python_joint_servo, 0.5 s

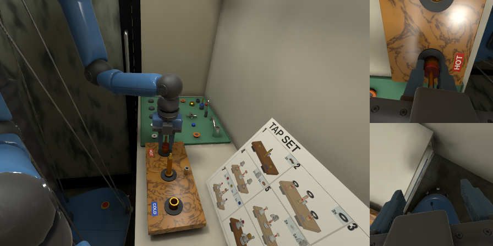R joints 43 -5 121 0 -102 0, 344 -463 132, 18 -16 -97, -68 -73 0, 94. L joints -33 9 96 0 -105 -54, 425 -6 77, 0 0 -100, -100 -6 0, 25. Torso joints 792. Base. Camera 433 -507 511, 8 83 -56, 99 -2 11
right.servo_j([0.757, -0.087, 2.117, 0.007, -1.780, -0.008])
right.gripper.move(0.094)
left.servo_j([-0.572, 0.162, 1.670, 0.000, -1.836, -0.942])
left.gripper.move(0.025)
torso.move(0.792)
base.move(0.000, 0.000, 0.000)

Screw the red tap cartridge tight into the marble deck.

left.servo_j([-0.572, 0.162, 1.669, 0.000, -1.834, -0.978])
left.gripper.move(0.038)
